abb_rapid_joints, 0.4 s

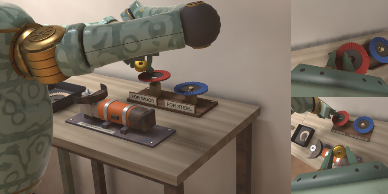R joints 116 61 -108 130 -125 59 -148, 478 -166 212, 48 39 -79, 53 -84 -9, 39. L joints 81 2 -74 48 -143 63 4, 713 -16 100, 55 -28 -79, -46 -89 -1, 22. Torso joints 308. Base. Camera -576 -980 645, 74 56 -38, 58 -81 -7
T_ROB_R: MoveAbsJ [115.6,60.7,-107.9,130.5,-124.6,59.0,-148.0], vmax, fine, tool0;
T_ROB_R: g_MoveTo 38.7;
T_ROB_L: MoveAbsJ [80.8,1.7,-74.0,48.2,-143.4,62.6,3.9], vmax, fine, tool0;
T_ROB_L: g_MoveTo 22.0;
Set_torso [307.9];
Set_base [0.0,0.0,0.0];

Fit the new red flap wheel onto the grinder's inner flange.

T_ROB_R: MoveAbsJ [115.6,60.8,-107.9,130.6,-124.6,59.0,-148.0], vmax, fine, tool0;
T_ROB_R: g_MoveTo 28.6;
T_ROB_L: MoveAbsJ [82.4,14.3,-75.2,72.5,-143.8,72.0,8.5], vmax, fine, tool0;
T_ROB_L: g_MoveTo 0.0;
Set_base [-0.2,0.1,0.0];
